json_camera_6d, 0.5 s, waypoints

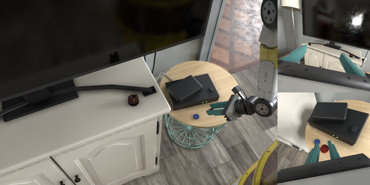R 328 77 1152, -54 13 83, 54 -70 46, 28. L 103 329 396, -78 -44 44, 62 -57 54, 110. Camera 1467, -4 -57 -82
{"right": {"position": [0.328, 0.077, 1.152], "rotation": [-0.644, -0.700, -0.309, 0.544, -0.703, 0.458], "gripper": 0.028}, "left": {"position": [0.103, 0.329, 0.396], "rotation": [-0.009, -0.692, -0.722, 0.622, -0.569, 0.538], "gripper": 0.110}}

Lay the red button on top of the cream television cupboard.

{"right": {"position": [0.236, 0.001, 1.000], "rotation": [-0.702, -0.598, -0.387, 0.359, -0.766, 0.533], "gripper": 0.020}, "left": {"position": [0.103, 0.329, 0.396], "rotation": [-0.008, -0.692, -0.722, 0.622, -0.569, 0.538], "gripper": 0.110}}
